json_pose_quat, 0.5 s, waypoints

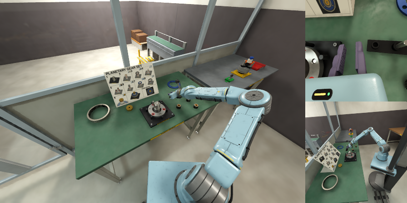R 687 42 95, 61 55 -57, 66 -75 -1, 22. Base. Head 2 46. Camera 21 187 673, 70 2 -72, 3 -100 0
{"arm": {"position": [0.687, 0.042, 0.095], "rotation": [0.169, -0.829, -0.312, -0.433], "gripper": 0.022}, "base": [0.000, 0.000, 0.000], "head": [0.028, 0.801]}

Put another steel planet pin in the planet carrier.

{"arm": {"position": [0.737, -0.048, 0.091], "rotation": [0.028, -0.882, -0.058, -0.467], "gripper": 0.025}}
